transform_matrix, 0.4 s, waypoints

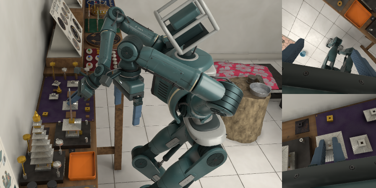R 527 -49 81, 72 0 -70, 0 -100 0, 17. L 323 383 337, 2 3 -100, 37 -93 -2, 110. Base. Camera 423 1172 923, -15 -82 -55, -99 14 6
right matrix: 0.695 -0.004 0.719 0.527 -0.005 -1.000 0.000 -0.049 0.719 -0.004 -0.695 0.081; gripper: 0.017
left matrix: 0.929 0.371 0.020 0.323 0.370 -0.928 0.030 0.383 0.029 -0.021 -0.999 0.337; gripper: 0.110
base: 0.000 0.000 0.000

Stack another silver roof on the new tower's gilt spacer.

right matrix: 0.696 -0.004 0.718 0.511 -0.005 -1.000 -0.001 -0.026 0.718 -0.003 -0.696 0.239; gripper: 0.000
left matrix: 0.928 0.371 0.020 0.323 0.370 -0.928 0.030 0.383 0.030 -0.021 -0.999 0.337
